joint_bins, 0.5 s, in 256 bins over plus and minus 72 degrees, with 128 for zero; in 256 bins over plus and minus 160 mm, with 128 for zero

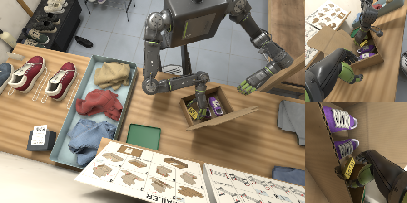R joints 57 23 -89 111 7 -102 47, 461 -95 54, 23 -58 -78, 93 37 0, 82, tips 15 -2 124, 21 96 126, 4 95 125, -12 95 122, -28 95 107. L joints 30 42 -13 109 87 -87 -39, 434 195 170, 7 -18 -98, -26 95 -19, 49, tips 15 -15 124, 21 -79 125, 4 -79 125, -12 -80 122, -27 -81 109. Torso joints 433. Base. Camera 685 -418 1078, -33 9 -94, 29 96 -1

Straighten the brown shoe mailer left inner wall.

141 127 140 141 144 112 120 216 128 128 128 128 128 128 128 128 128 128 128 128 128 128 128 144 111 102 118 113 121 128 131 128 128 128 128 128 128 128 128 128 128 128 128 128 128 128 127 128 128 128
